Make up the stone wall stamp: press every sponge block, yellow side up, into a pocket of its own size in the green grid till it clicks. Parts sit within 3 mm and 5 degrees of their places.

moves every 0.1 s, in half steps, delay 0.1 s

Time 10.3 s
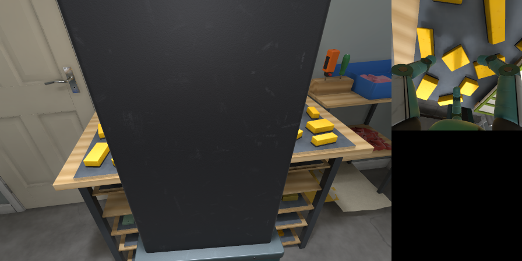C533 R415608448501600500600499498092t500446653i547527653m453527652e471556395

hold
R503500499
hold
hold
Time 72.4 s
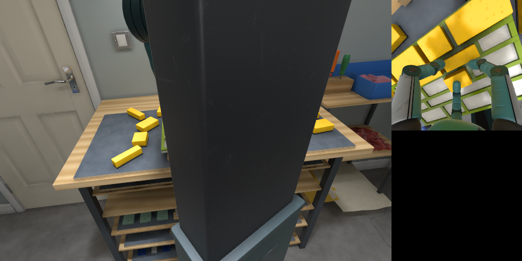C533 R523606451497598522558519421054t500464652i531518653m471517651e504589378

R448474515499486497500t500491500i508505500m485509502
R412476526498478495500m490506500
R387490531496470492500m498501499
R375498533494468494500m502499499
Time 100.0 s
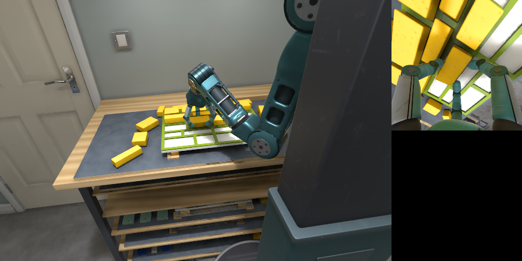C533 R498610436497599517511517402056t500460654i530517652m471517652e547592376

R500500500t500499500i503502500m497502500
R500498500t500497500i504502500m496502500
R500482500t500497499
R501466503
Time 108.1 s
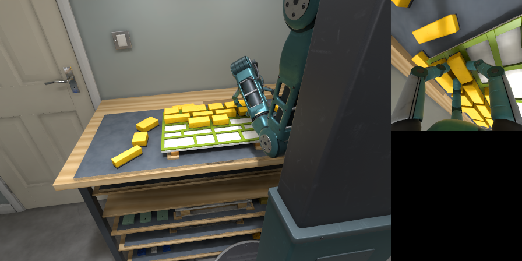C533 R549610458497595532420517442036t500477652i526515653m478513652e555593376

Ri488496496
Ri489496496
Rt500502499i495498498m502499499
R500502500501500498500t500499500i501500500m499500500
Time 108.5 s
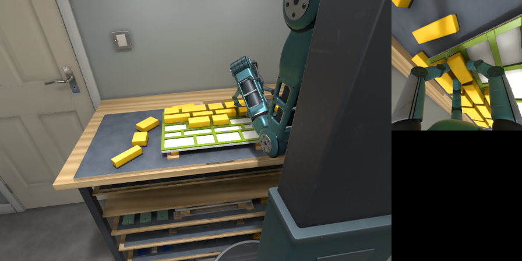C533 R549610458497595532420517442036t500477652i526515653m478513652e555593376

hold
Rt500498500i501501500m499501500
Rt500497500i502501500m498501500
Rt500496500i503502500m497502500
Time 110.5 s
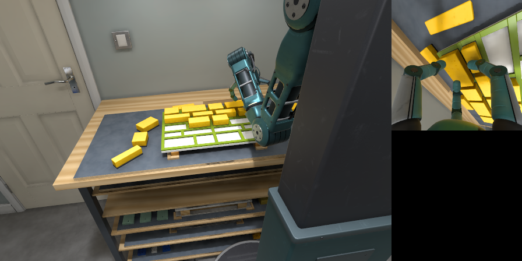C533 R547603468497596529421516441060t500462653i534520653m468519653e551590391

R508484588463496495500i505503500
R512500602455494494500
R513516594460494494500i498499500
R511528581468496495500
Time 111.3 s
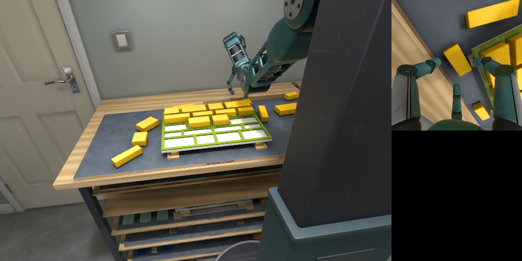C533 R551611496502599487424493435073t500455653i539522653m461522653e547568428

R500504500
hold
hold
hold
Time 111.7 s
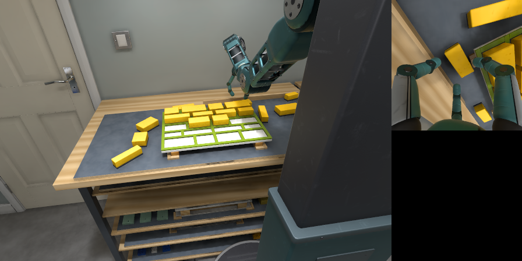C533 R551611496502599488424494435073t500455653i539522653m461522653e547568428

R502518501
R503534499
R503538497
R502534501
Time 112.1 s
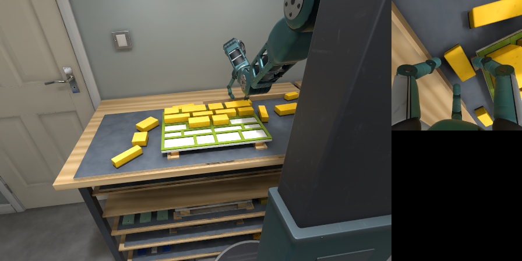C533 R551617496502599488424494435073t500455653i539522653m461522653e548569427

R500526500
R500516500
hold
R501506498
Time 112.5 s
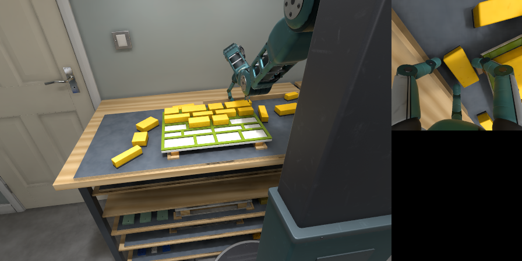C533 R551620496502599488424494435071t500455653i537521652m461522653e548569427

Ri503502500
hold
Rt500503500i499499501m503499500
Rt500509500i493496501m507496500
Rt500513500i490494501m511494500
Rt500513500i489494500m511494500
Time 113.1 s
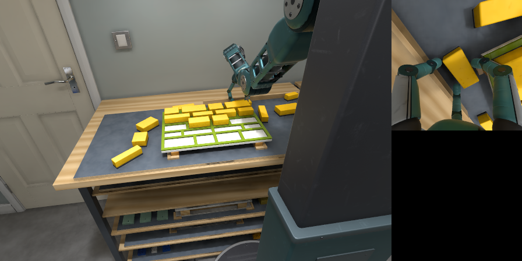C533 R552621496502599488424494435061t500461653i533519653m465520653e548569427

Rt500513499i500500499m511494499
Rt500504499i494497498m503498499
Rt500506497i489494496m505497497
Ri487493497m504498498
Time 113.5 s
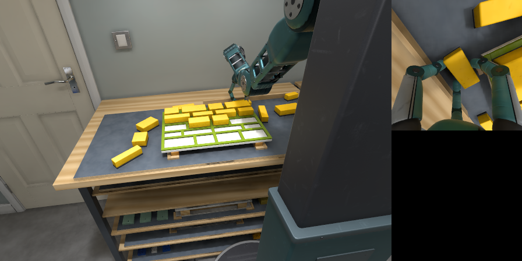C533 R552620496502599488424494435053t500466654i534520653m473516653e548569427

Ri488493497
hold
R499494497
R492462493503504499500
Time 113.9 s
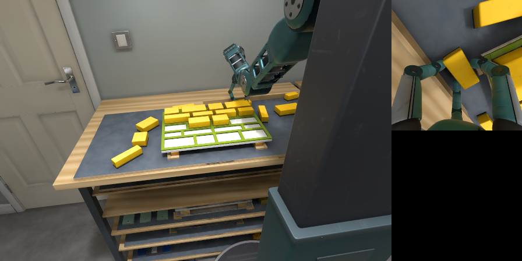C533 R552620496502599488424494435052t500466653i533519653m473516652e548569427

R485428488511510500500
R475422482531518503500
R467434473549526505500
R460446469562534512500
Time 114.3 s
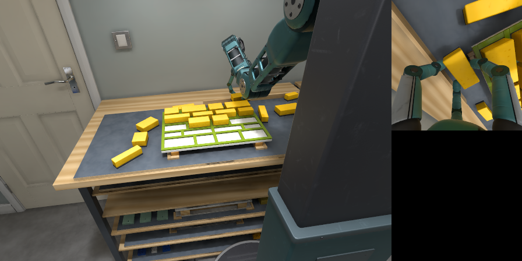C533 R548607493501600504418503442052t500466653i533519653m473516652e546576419

R455458471571540521500
R449470475571546534500
R442480483564550547500
R432488493551552559500
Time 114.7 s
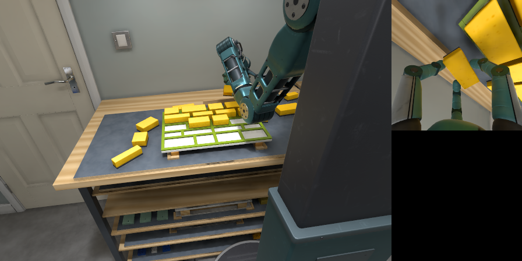C533 R537598489491585553404506474052t500466653i533519653m473516652e545586400

R425498501534552570500
R420502505519552577500
R416502504505550580500
R416500497493546583500
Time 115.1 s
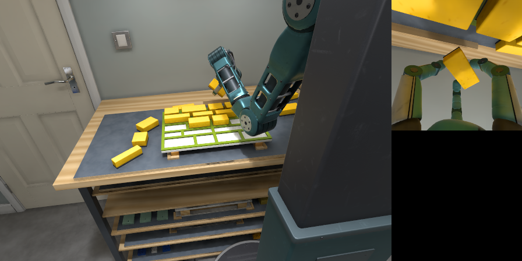C533 R520597489479562576410458509052t500466653i533519653m473516652e542587397

R418500485486544584500
R420500469482542585500
R426500452478540585500
R435500434471538585500
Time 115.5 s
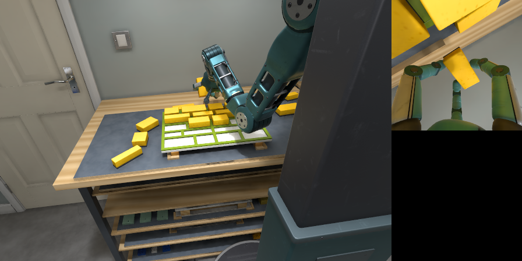C533 R502597484469554579458418539052t500466653i533519653m473516652e541587397

R445498418469538585500
R451498406466538583500
R457500395460536581500
R461498390452538574500
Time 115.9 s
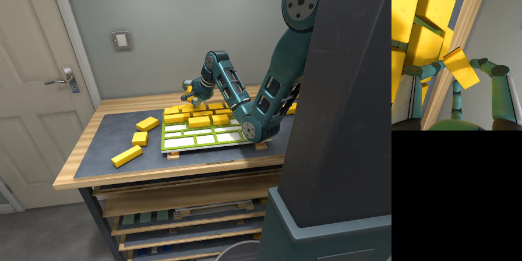C533 R491597466460551577523425562052t500466653i533519653m473516652e548591384

R460496392443542564500
R455498401434546546500
R446502414426548522500
R443512435425546494500
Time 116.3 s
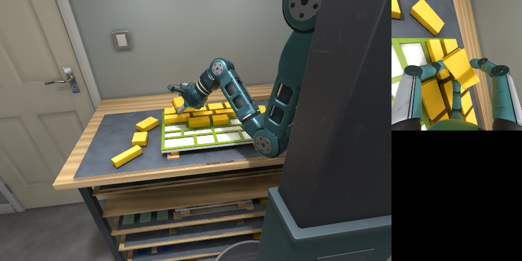C533 R482597443462567564568473568052t500466653i533519653m473516652e548592379

R449530458432540469500
R464538476445530459500
R479538488460518462500
R493530495477508475500
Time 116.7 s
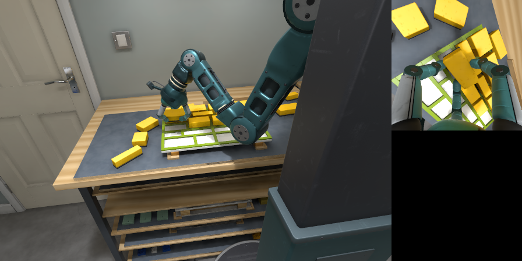C533 R473605434494594534581485557052t500466653i533519653m473516652e531586391

R501514498490502488500
hold
R500500500
hold
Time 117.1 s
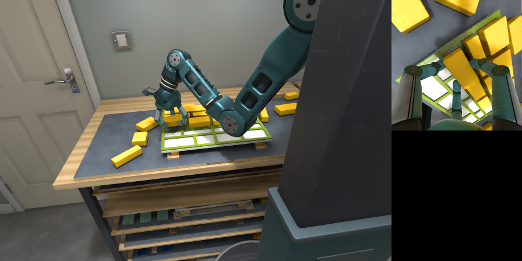C533 R473608434503596527581482556052t500466653i533519653m473516652e528584393

hold
hold
R500508500504502501500
R500516500506504500500
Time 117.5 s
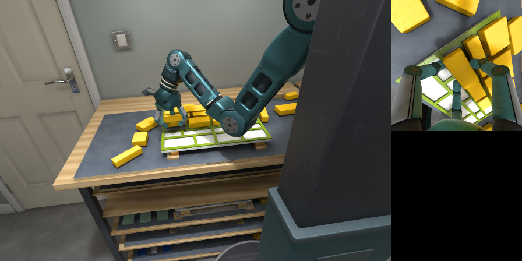C533 R473608434503596527581482556052t500466653i533519653m473516652e529585392

R498516499
R498512499500502500500
R496508499
R495504496
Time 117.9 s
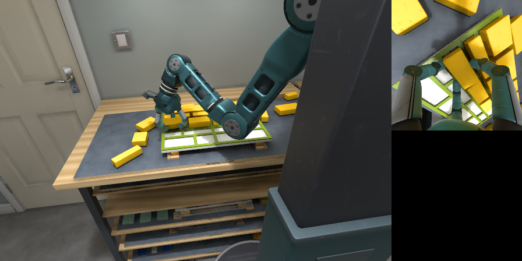C533 R473611434503596529582481554052t500466653i533519653m473516652e530585391

R499504496500498506500
R503504497498498510500
R503504499499498508500
hold
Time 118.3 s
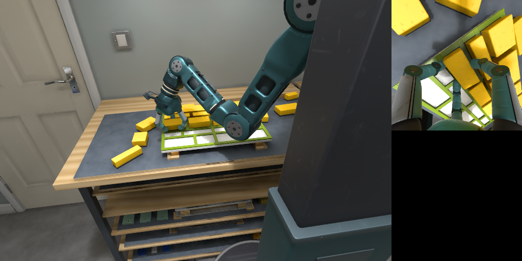C533 R473612433499596528582485555052t500467652i533519653m473515652e532586390

R499502497500500500500
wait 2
Rt500502499i491495497m500500499
R501502498t500496500i497499499m495503501
Rt500493500i501501499m492505501
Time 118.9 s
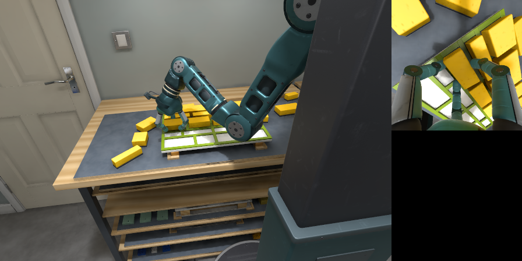C533 R473612433498596529582485555054t500466652i534520653m472516652e532587389

Rt500492500i502501499m492505501
Rt500495500
R501494498
R500472500
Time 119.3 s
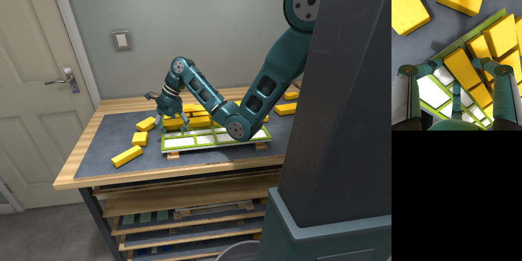C533 R473612433499596528582485555067t500458652i537521652m465520653e532587389

R499450504
R499458515
R502482530
R504500542
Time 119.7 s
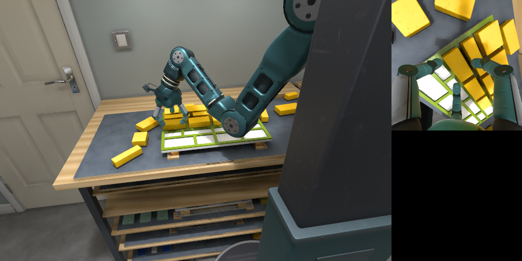C533 R473605436498596529582485555066t500458652i536521652m464521653e529584393

R503504546499500502500
R502512530
R500516511
R500512500
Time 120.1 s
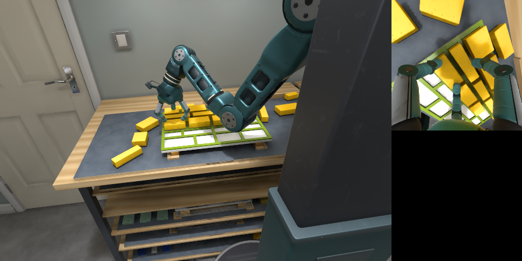C533 R473606442497596528582486555066t500459652i536521652m464521652e529583397

hold
Rt500501500
hold
R501506504500502500500t500497501i503501501m496502501
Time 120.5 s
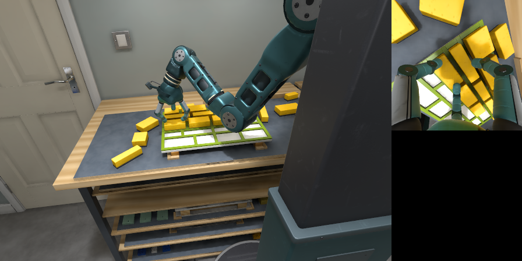C533 R473606442497596528582486555066t500459652i536521652m465520652e529583397

R503490527497514503500t500490501i507504501m490506501
R507476558494528506500t500485500i509505500m486508500
R511478593486550510500t500490500m490506500
R516490621478568513500t500497500m497502500
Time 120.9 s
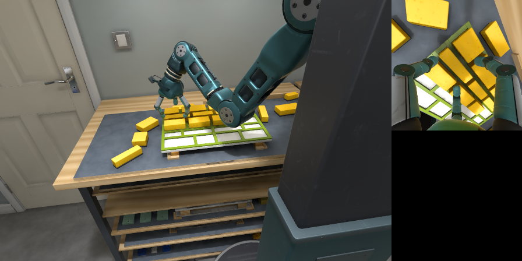C533 R474603454499597522593492537090t500446653i544526653m453527653e528579404

R518498632476578513500t500501500
R518500632476578508500m502499500
R516508621479568505500
R513520605486556503500
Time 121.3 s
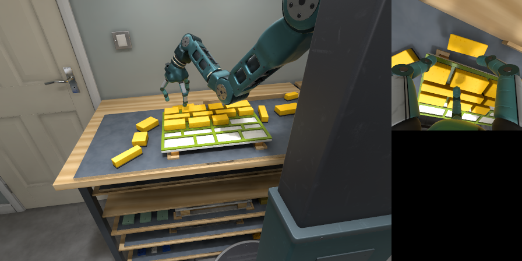C533 R478604481500600504599500484090t500446653i546526652m453527653e527567422

R509534569493536502500
R506540532
R499528508502504501500
hold
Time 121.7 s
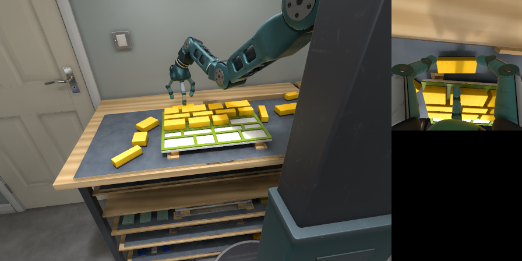C533 R479611490500600499595500468090t500446653i546526652m454527653e526561427

hold
hold
hold
R500526500t500505500i495497500m505497500
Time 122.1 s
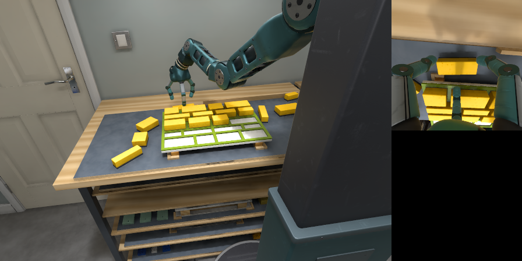C533 R479611490500600500595500467090t500446653i546526652m454527653e526562427

R500548500500498500500t500511500i490494500m510495500
R500546500t500512500i490494500m510494500
R500528500t500512500i490494500m510494500
Rt500512500i490494500m511494500
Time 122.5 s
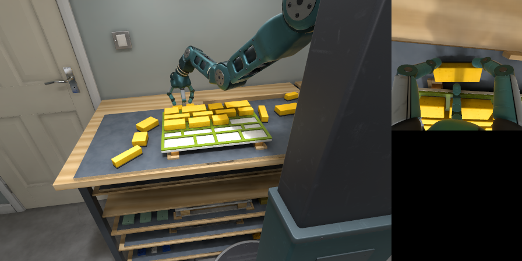C533 R479619490500600500595500468065t500459653i535520652m464521653e527562426

R500504500t500513500i490494500m511494500
Rt500512500m501499500
Rt500502499i497498499m505497498
Rt500502497i495497497m510494496
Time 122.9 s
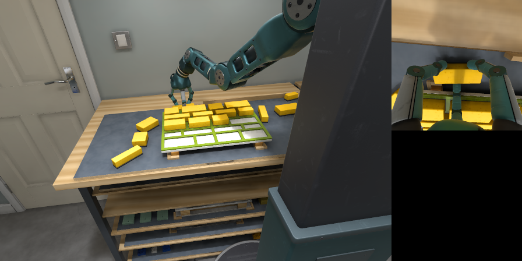C533 R479619490500600500595500468052t500469654i528516653m466520654e527562426

R503496499m512493496
R508464495i497499498m509495497
R519432488i497499499
R539418474502500501500t500502500
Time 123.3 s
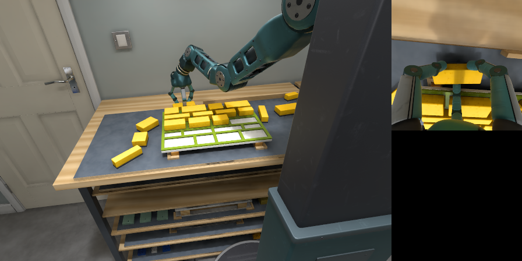C533 R480612489500600501595500468052t500468651i528516651m467519653e528564425

R562420457504500501500
R582442443506500502500
R597466433508498503500
R604486429508498501500
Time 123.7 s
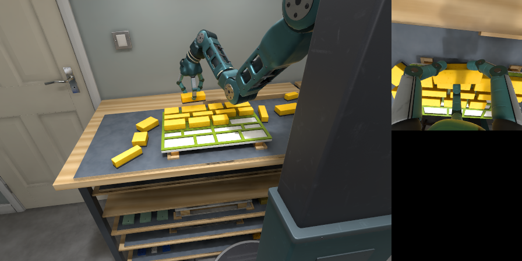C533 R497599478497600506595504469052t500468652i528516651m467519653e537576416

R605496427508498501500
R605502427508500501500
R605502427509502503500i497500500
R605502427508504503500i497500500m509494498
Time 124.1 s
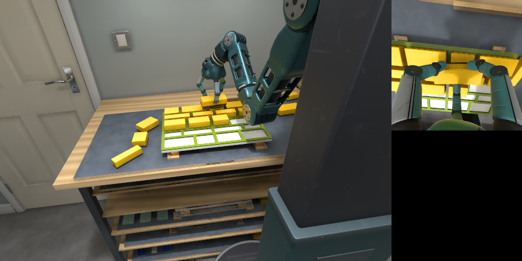C533 R519599463495599514595509469052t500468652i528516651m467519653e550587401

R605502427508508503500i496500499
R599506432506510502500i496500499
R588514440503512503500i496500499
R557528461501510503500i497500499
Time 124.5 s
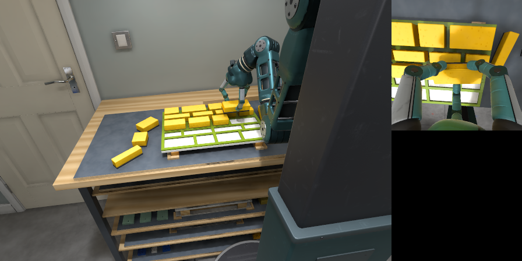C533 R540600449493598520592514463052t500468652i528516652m467519653e558592384

R526538482i497500499
R508530496i496500499
R502512501i496500499
Ri496500499
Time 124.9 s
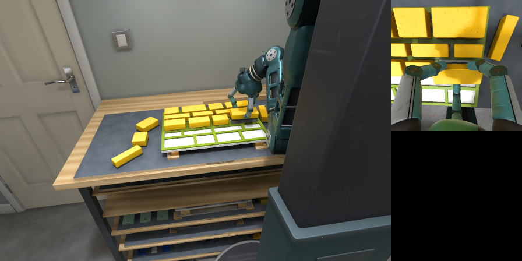C533 R543605447493598520591514462052t500468652i528516651m467519653e559593377

Ri497500499
Ri497500500
Ri497500500
Ri496500499
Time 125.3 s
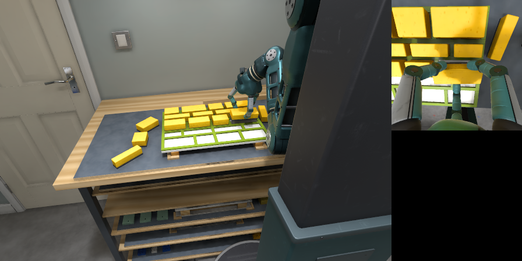C533 R544605446494598520591514462052t500468652i528516652m467519653e559593377

R500508500503500499500i496500499
R500516500i496501499
R499516497503500499500i497501499
R500510500i497501499
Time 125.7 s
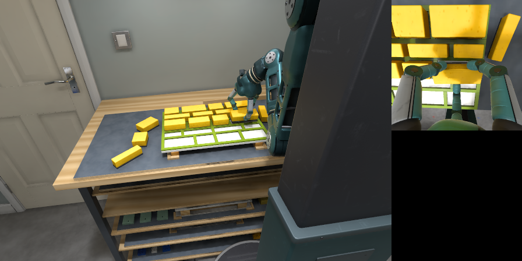C533 R543608446494598521591514462052t500468652i528516651m467519653e558593374

R503506499i497501499m509494497
R506502496i497501500m509494498
R503504497501500496500i496501500m509494498
R498506499501502492500i496501500m509494498
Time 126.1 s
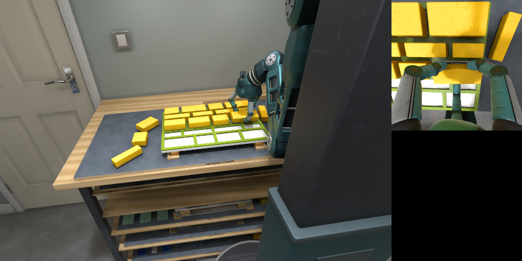C533 R544609446495597522591513462052t500468652i528516652m467519653e558593373

Ri496498499
hold
hold
R499502497t500501500i498499500m505497499
Rt500501500i499500500m501500500
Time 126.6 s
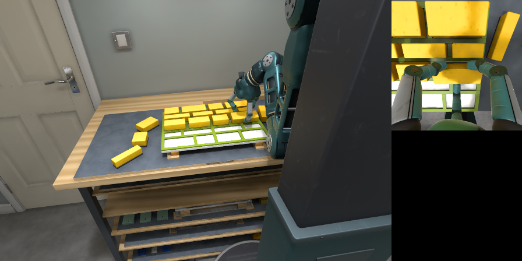C533 R544609446498597522591511461052t500468652i528516652m467519653e558593372

Rt500499500i501501500m499500500
Rt500498500i502501500m499501500
Rt500497500i502501500m498501500
R499498497t500496500i503502500m498501500
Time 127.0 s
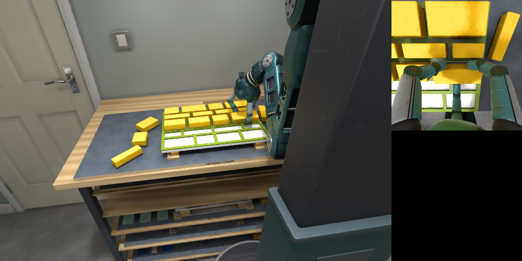C533 R544610446498597522591511461055t500467652i529517652m465520653e558593372

R501480498t500495500i504502500m497502500
R501464503t500496500i504502500m499501500
R498468516t500497500i503502500m501499500
R495484530
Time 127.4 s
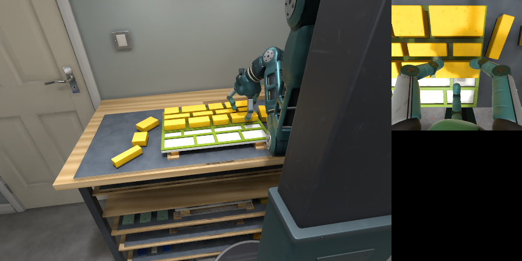C533 R544604447498597523591511461063t500461652i534519652m463521653e558593377

R495498543
R494504547
R495514530
R498518510t500499501
